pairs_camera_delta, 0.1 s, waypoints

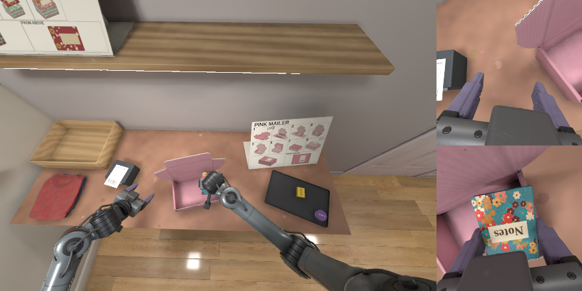R -42 195 769, -11 28 95, 99 5 11, 77. L -336 207 690, 9 -17 98, 86 52 1, 76. Base. Camera 878, 0 -49 -87

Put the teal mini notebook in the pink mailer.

R: position x=-51 y=+8 z=-7 rotation rx=-2.0 ry=-1.5 rz=-6.6 grip=-3 | L: position x=+0 y=+0 z=+0 rotation rx=+0.1 ry=-0.2 rz=-0.4 | base forward=+0 left=+0 turn_left=+0.0
